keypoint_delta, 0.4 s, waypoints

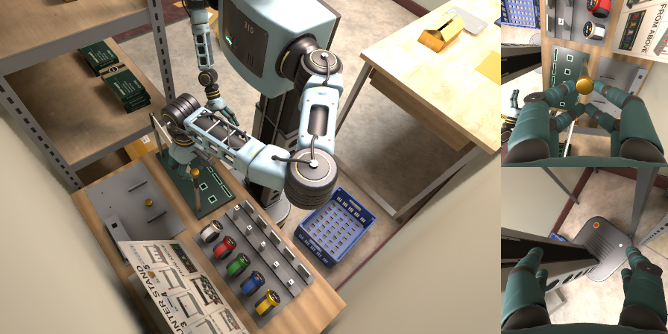R -24 1118 895, 30 79 -53, -88 45 17, 112, tips 19 -66 131, 19 66 131, -19 66 131, -19 -66 131. L -99 750 453, 0 100 0, -66 0 -75, 19, tips 19 18 130, 19 -18 131, -19 -5 127, -19 7 126. Base. Camera 1880, 8 85 52, 100 -9 0

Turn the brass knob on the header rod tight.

R500500500500500499500500499t500500500i500500500m500500500r500500500 L517500507502499533499499466t500489496i500520492m500506497r500493497 B500500500
